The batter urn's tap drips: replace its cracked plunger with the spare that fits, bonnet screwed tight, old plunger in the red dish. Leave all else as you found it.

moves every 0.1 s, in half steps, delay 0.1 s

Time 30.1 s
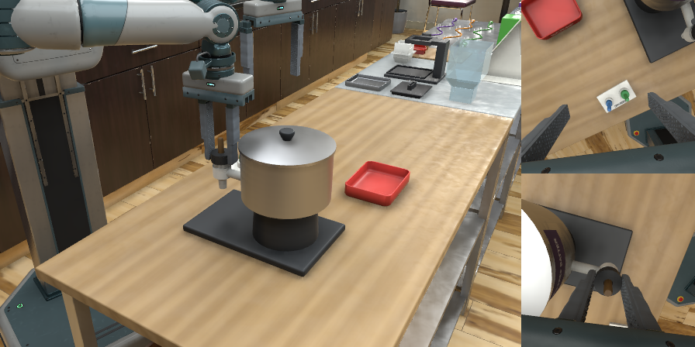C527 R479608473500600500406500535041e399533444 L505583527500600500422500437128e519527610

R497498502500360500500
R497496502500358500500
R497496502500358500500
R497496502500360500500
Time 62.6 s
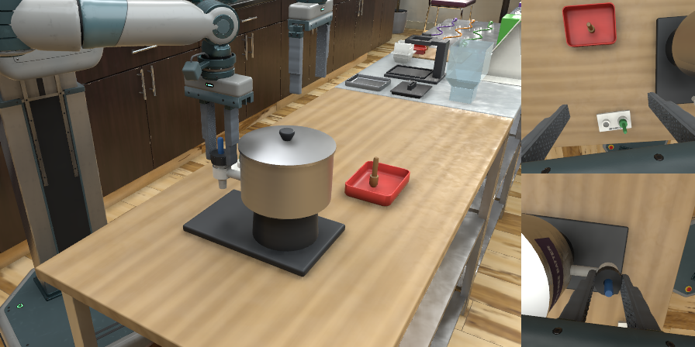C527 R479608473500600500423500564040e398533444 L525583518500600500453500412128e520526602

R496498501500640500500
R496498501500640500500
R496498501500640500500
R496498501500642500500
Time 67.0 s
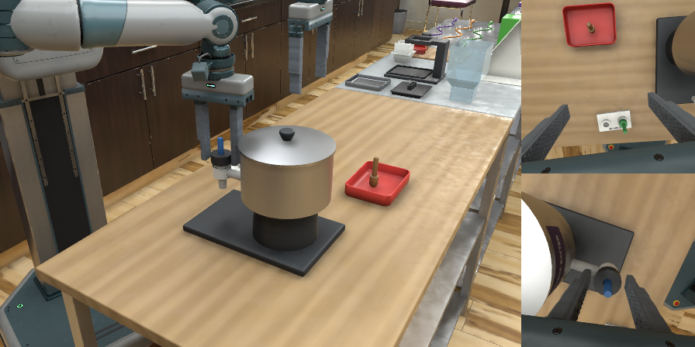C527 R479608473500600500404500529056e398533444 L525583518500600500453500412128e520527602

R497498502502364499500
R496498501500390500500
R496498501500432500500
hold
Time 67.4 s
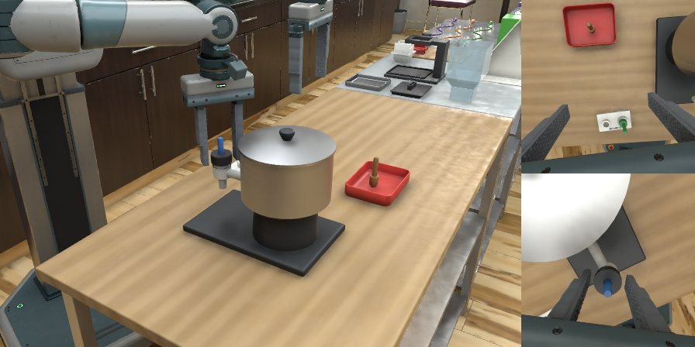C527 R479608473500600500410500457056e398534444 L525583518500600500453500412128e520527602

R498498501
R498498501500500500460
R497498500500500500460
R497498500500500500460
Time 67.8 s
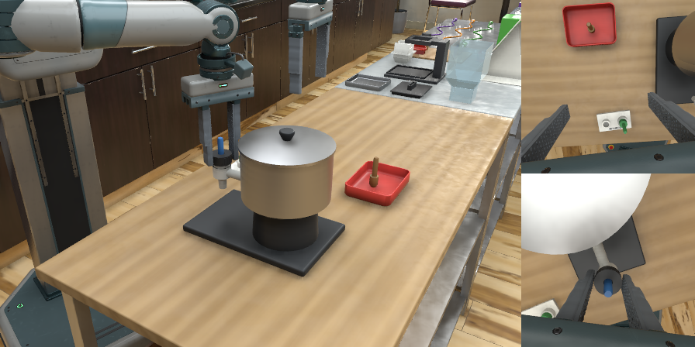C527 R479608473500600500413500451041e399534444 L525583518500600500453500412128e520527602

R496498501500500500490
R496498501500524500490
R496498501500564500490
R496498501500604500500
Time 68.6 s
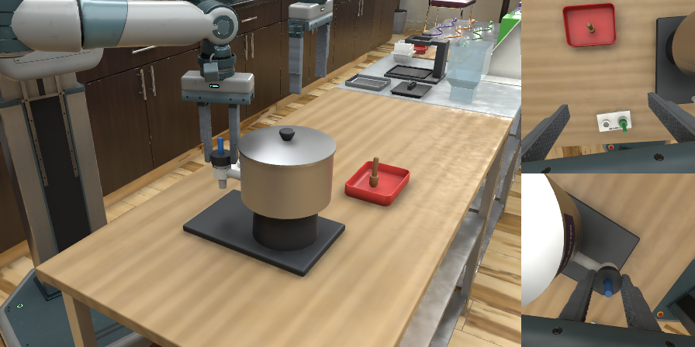C527 R479608473500600500404500528041e399533444 L525583518500600500453500412128e520527602

R496498501500640500500e503490505
R496498501500640500500
R496498501500640500500
R496498501500640500500
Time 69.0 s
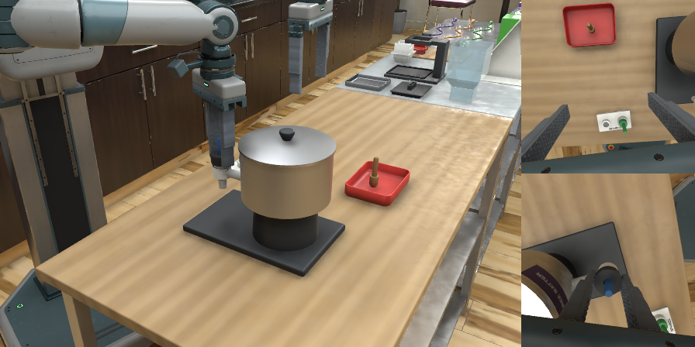C527 R479608473500600500455500590041e399532444 L525583518500600500453500412128e520527602

R496498501500642500500
R496498501500640500500
R496498501500640500500
R496498501500640500500
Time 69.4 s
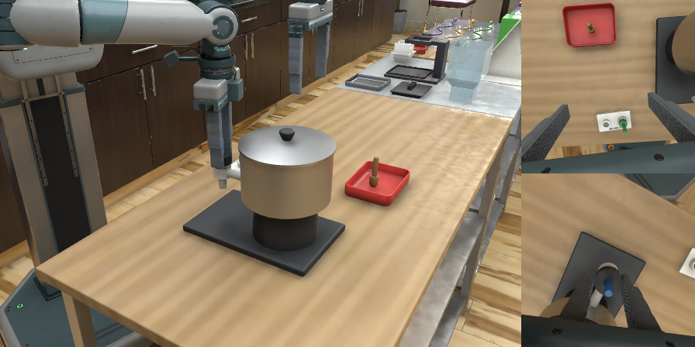C527 R479608473500600500536500593041e399531444 L525583518500600500453500412128e520527602

R496498501500640500500
R496498501500640500500
R496498501500640500500
R496498501500642500500
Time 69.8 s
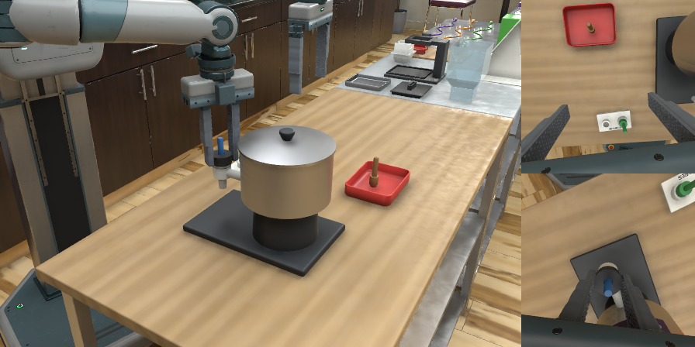C527 R479608473500600500593500536041e399530444 L525583518500600500453500412128e520527602

R496498501500642500500
R497498502500638500500
R497498502500634500500
R497498502500608500500
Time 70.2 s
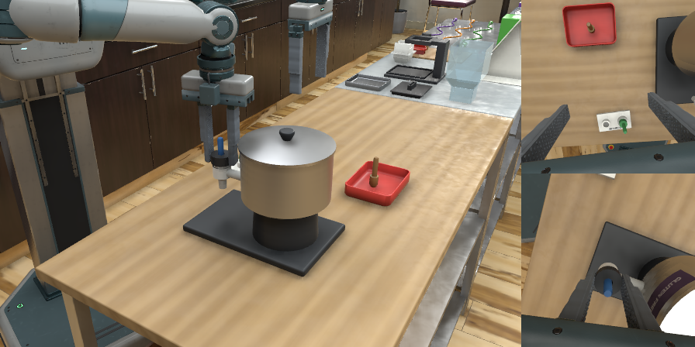C527 R479609473500600500590500456041e399529445 L525583518500600500453500412128e520527602

R497498502500568500500
hold
hold
hold
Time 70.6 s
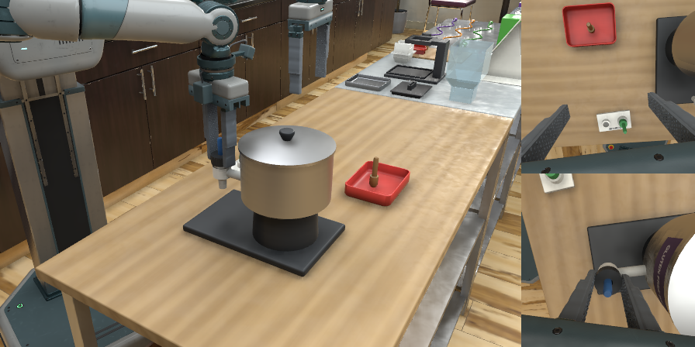C527 R479609473500600500566500425041e399528445 L525583518500600500453500412128e520527602

hold
R496496501500498500515
hold
hold
R497498500
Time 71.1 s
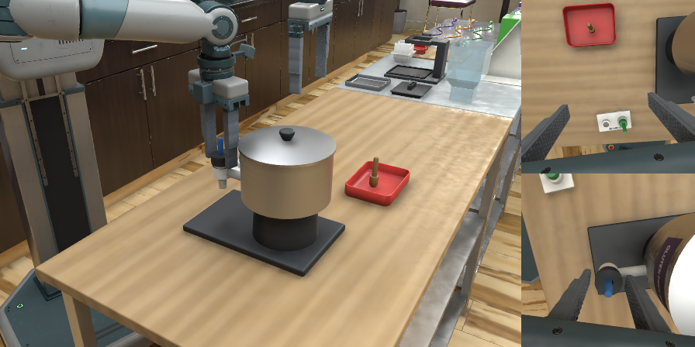C527 R479608473500600500566500425056e399528445 L525583518500600500453500412128e520527602

R497498500500496500500
R497498500500470500500
R497498500500438500500
R498498501500402500500
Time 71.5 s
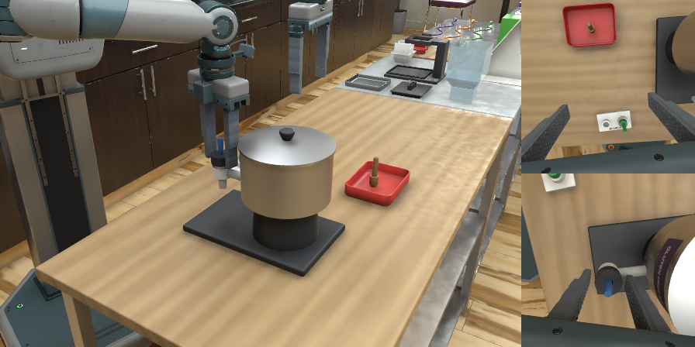C527 R479608473500600500570500428056e399528445 L525583518500600500453500412128e520527602

R497498500500378500500
R497498502502366499500
R496498501502362499500
R496498501500360500500
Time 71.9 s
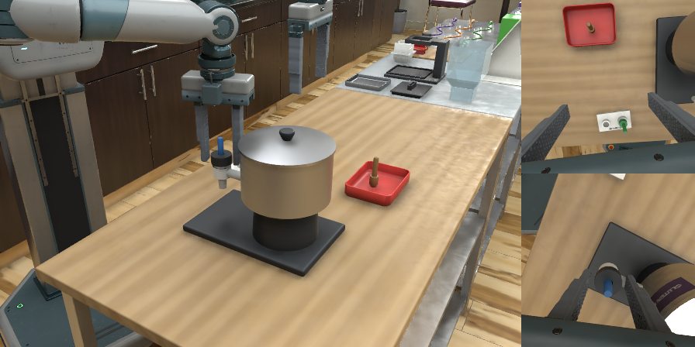C527 R479608473500600500599500485056e399529445 L525583518500600500453500412128e520527602

R497498500499360498500
R498498501499360498500
R498498501500360500500
R496498501500360500500
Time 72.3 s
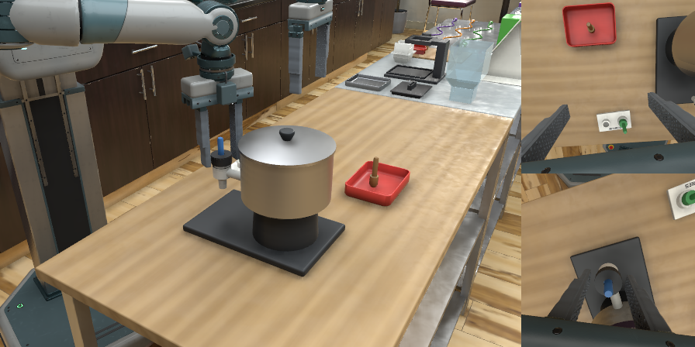C527 R479608473500600500578500562056e399531444 L525583518500600500453500412128e520527602

R496498501500360500500
R497498500500360500500
R498498501500360500500
R498498501500360500500
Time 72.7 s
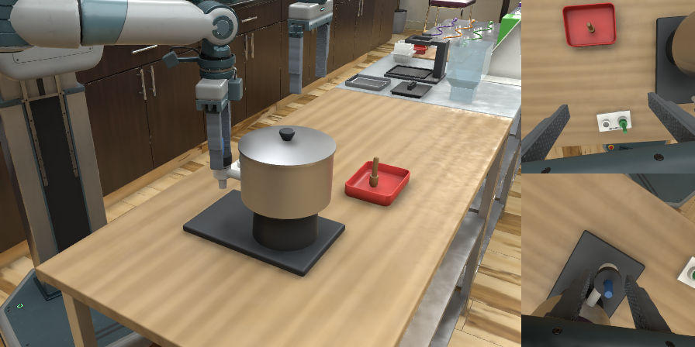C527 R479608473500600500507500600056e399532444 L525583518500600500453500412128e520527602

R497498502502360499500
R496498501502360499500
R496498498500360500500
R497498500500360500500
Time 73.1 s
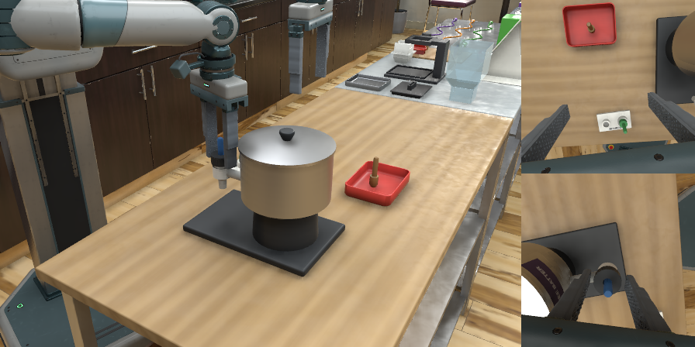C527 R479608473500600500431500572056e398533444 L525583518500600500453500412128e520527602

R497498500500360500500
R497498502500360500500
R496498501500362500500
R497498502500374500500
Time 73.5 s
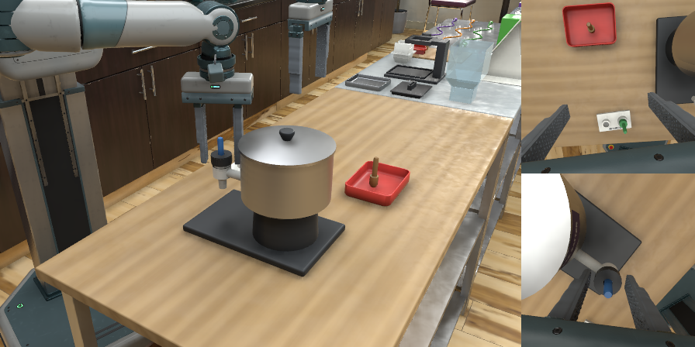C527 R479608473500600500400500498056e398533444 L525583518500600500453500412128e520527602

R498498501500394500500
R498498501500432500500
R497498500500466500500
hold
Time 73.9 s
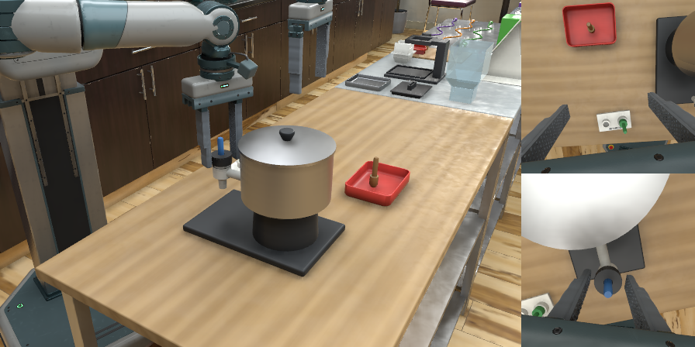C527 R479609473500600500422500438056e399534444 L525583518500600500453500412128e520527602

R496498501500498500460
R496496501500500500460
R497496502500500500460
R496496501500500500490
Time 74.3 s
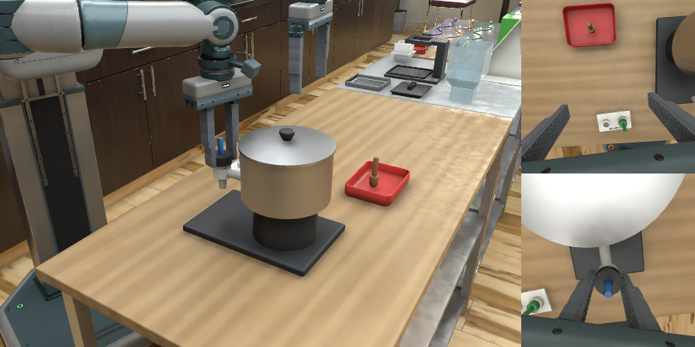C527 R479609473500600500425500434041e399534444 L525583518500600500453500412128e520527602

R496496501499506498490
R496498501500532500490
R496498501500564500500
R496498501500598500500
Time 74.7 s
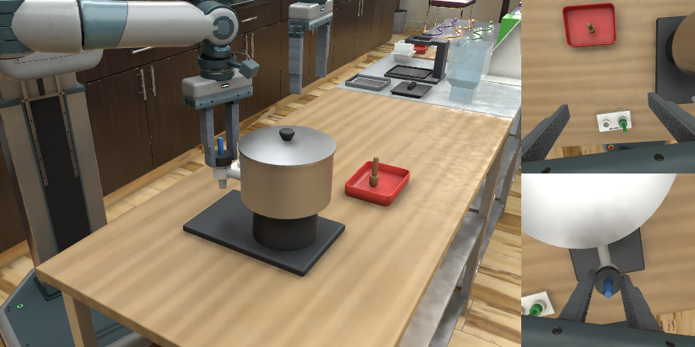C527 R479609473500600500419500442041e399534444 L525583518500600500453500412128e520527602

R496498501500620500500
R496498501500634500500
R496498501500638500500
R496498501500640500500
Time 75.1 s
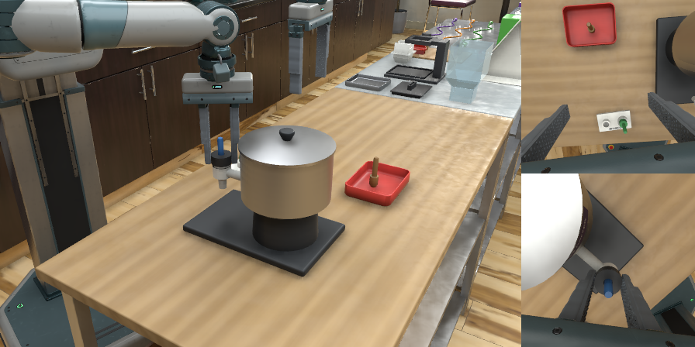C527 R479609473500600500400500507041e399534444 L525583518500600500453500412128e520527602

R496498501500640500500
R496498501500642500500
R496498501500642500500
R496498501500642500500e503490505
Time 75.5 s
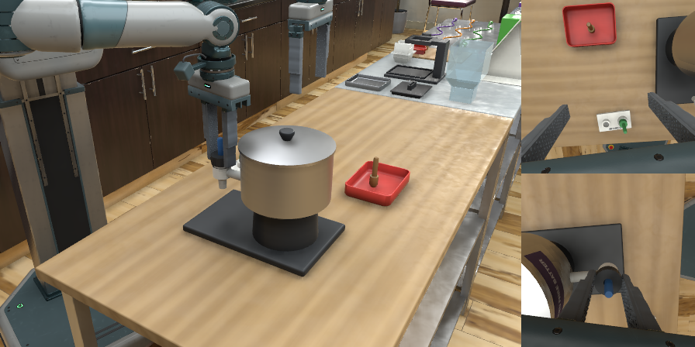C527 R479609473500600500438500578041e398533444 L525583518500600500453500412128e520527602

R496498501500640500500
R496498501500640500500
R496498501500640500500
R496496501500642500500
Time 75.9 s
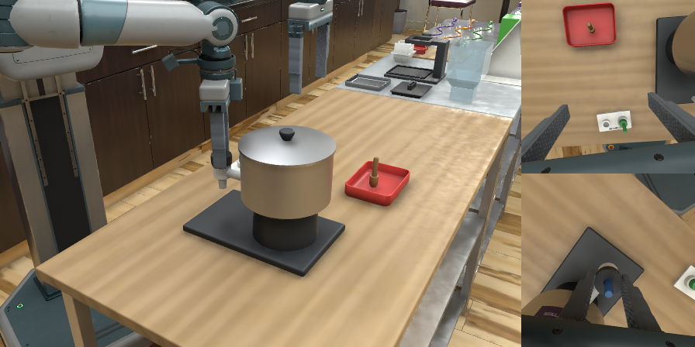C527 R479609473500600500516500599041e398532444 L525583518500600500453500412128e520527602

R496496501500640500500
R496496501500640500500
R496496501500640500500
R496496501501640502500
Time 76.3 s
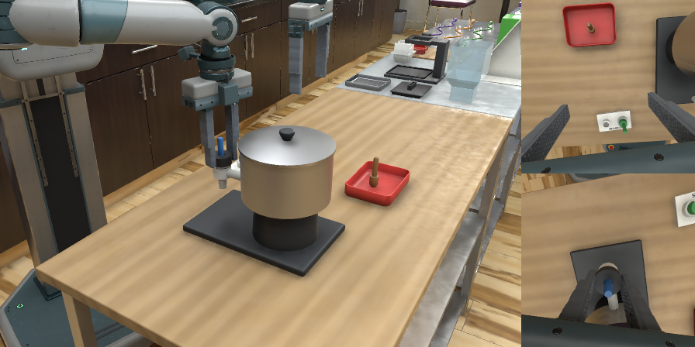C527 R479609473501600500584500555041e398530444 L525583518500600500453500412128e520527602

R496496501501638502500
R496496501500626500500
R497496502500608500500
R497496502500584500500
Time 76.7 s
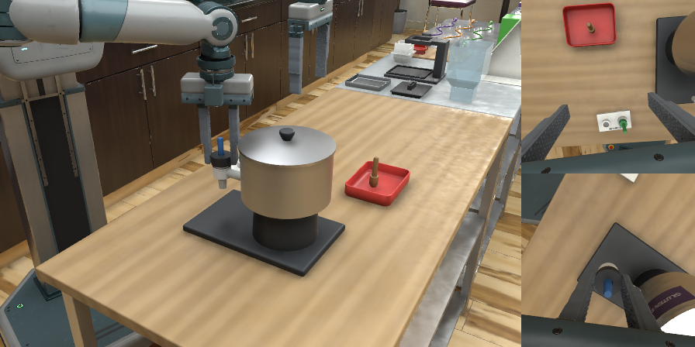C527 R479609473500600500598499480041e399529444 L525583518500600500453500412128e520527602

R497496502500564500500
R497496502500546500500
R496496501500538500500
hold
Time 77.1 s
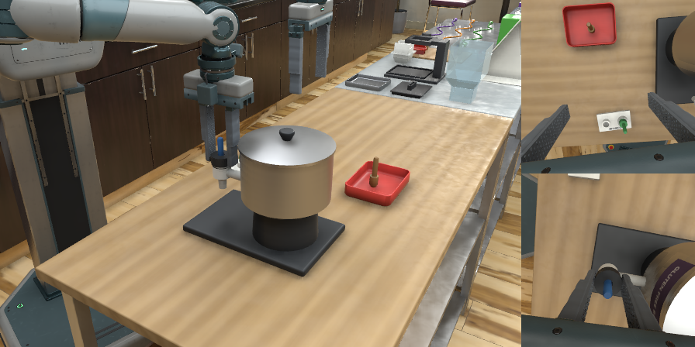C527 R479609473500600500585500447042e399529445 L525583518500600500453500412128e520527602

hold
hold
hold
R494498499500502500521
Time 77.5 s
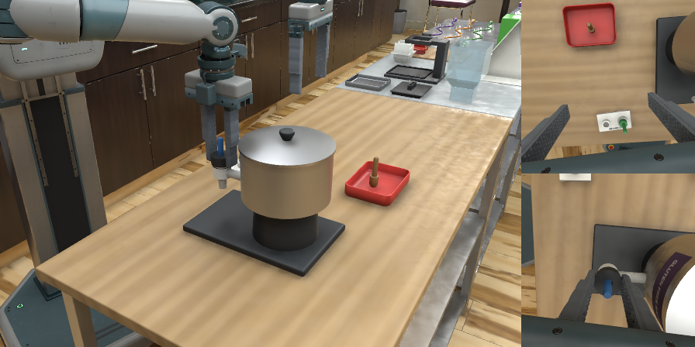C527 R479609473500600500581500441041e399529445 L525583518500600500453500412128e520527602

hold
hold
hold
R498494501
R498476501
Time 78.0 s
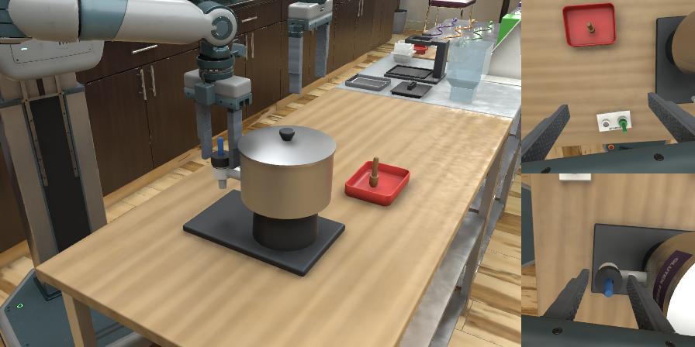C527 R479609473500600500580500440062e399529444 L525583518500600500453500412128e520527602

R498454501
R496434501
R496422501
R494414502
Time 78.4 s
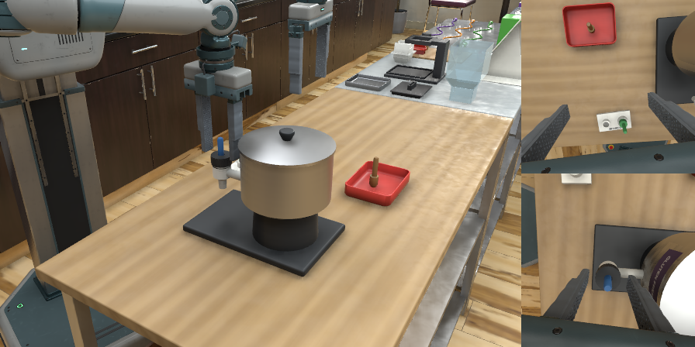C527 R479603473500600500580499440062e398525445 L525583518500600500453500412128e520527602

R488412501500498500540
R461416500501492502540
R431422500500484500540
R410434497500478500526
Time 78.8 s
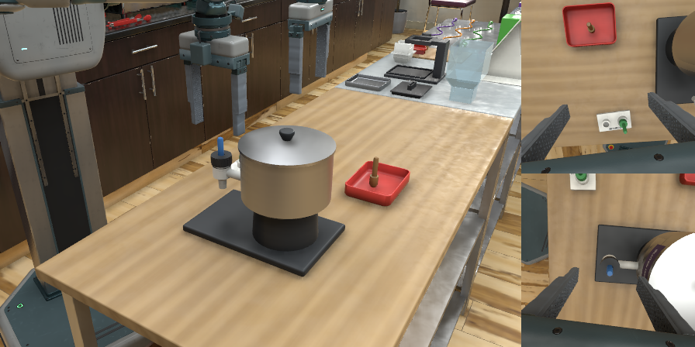C527 R477589473500600500581499442102e396517444 L525583518500600500453500412128e520527602

R407442500500476500500
R421456499501480502500
R441468500501486502500
R467482501
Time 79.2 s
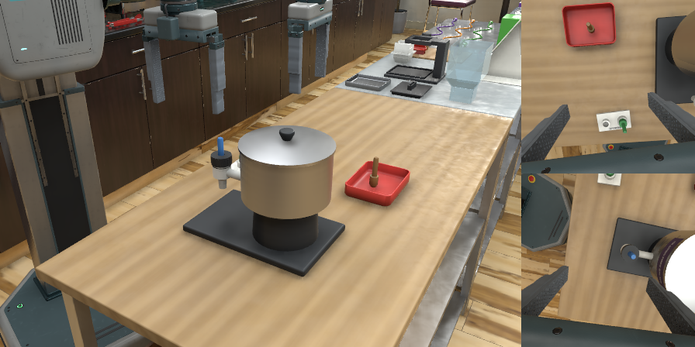C527 R463578473501600499588499452128e385510436 L525583517500600500453500412128e520527602

R484490502
hold
hold
hold
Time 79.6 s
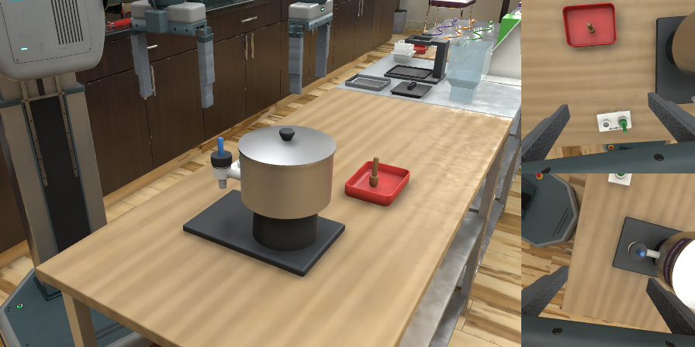C527 R459576473500600500589500455128e383508434 L525583518500600500453500412128e520527602

hold
hold
hold
hold
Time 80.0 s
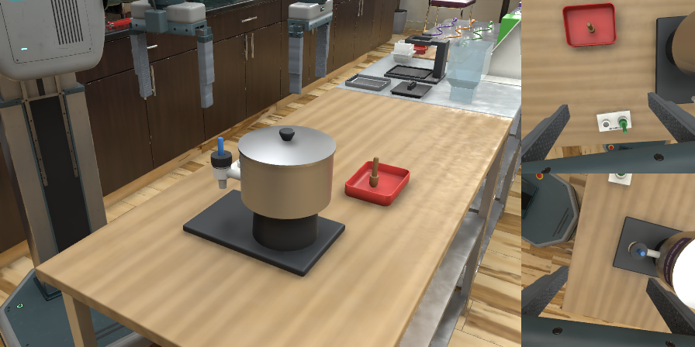C527 R459576473500600500589500455128e383508434 L525583518500600500453500412128e520527602

hold
hold
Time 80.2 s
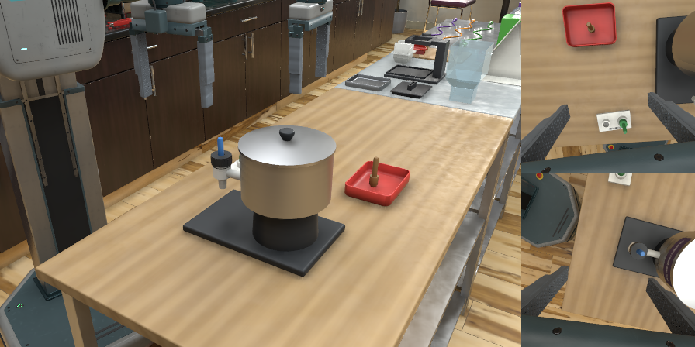C527 R459576473500600500589500455128e383508434 L525583518500600500453500412128e520527602

hold
hold
hold
hold
hold
hold
R496498501
done
